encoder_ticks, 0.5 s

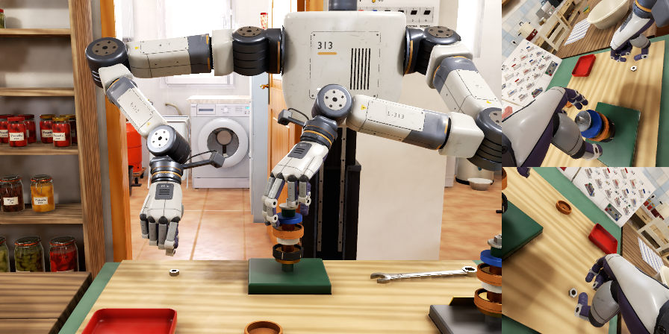R joints 62 84 -101 122 25 -38 69, 426 -358 57, 0 0 -100, 100 7 0, 11, tips 18 29 107, 17 66 108, 7 43 74, -10 41 65, -21 39 58. L joints 59 10 -80 107 33 -78 51, 439 -133 144, 0 0 -100, -76 66 0, 77, tips 15 -1 124, 24 -92 125, 6 -93 125, -10 -40 66, -22 -39 60. Torso joints 729. Base. Camera 1378 -158 423, -98 -5 -20, -5 100 0
2755,3001,904,3434,2327,1618,2827,11,18,29,107,17,66,108,7,43,74,-10,41,65,-21,39,58,2720,2157,1142,3269,2428,1155,2623,77,15,-1,124,24,-92,125,6,-93,125,-10,-40,66,-22,-39,60,729,0,0,2048

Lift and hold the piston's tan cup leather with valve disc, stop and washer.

2825,3072,978,3514,2521,1545,2678,11,18,29,107,17,66,108,7,43,74,-10,40,66,-21,39,59,2694,2161,1125,3251,2398,1185,2621,77,15,-1,124,24,-92,125,6,-92,125,-10,-40,66,-21,-40,60,729,0,0,2048
